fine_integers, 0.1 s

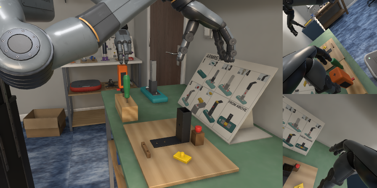R 588 -147 323, 0 0 -100, 100 0 0, 96, tips 17 -13 122, 29 106 124, 6 107 125, -18 107 121. L 353 267 254, 1 -1 -100, -25 97 -1, 70, tips 17 -3 124, 27 -89 125, 6 -90 124, -13 -40 67. Camera 405 -678 400, 4 95 -32, 100 -4 -1
58804,-14719,32299,-22218,-22204,5,9600,1682,-1268,12194,2906,10594,12350,560,10698,12462,-1797,10677,12109,35278,26657,25381,-4006,31032,-112,7007,1690,-332,12356,2746,-8939,12452,560,-9039,12444,-1309,-4018,6700

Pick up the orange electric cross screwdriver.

58813,-14700,32291,-22219,-22203,10,9600,1682,-1267,12194,2905,10594,12350,560,10697,12462,-1797,10676,12109,35107,26957,22469,-3806,31043,-250,6029,1687,-789,12356,2653,-8415,12452,560,-8591,12442,-1311,-4020,6733
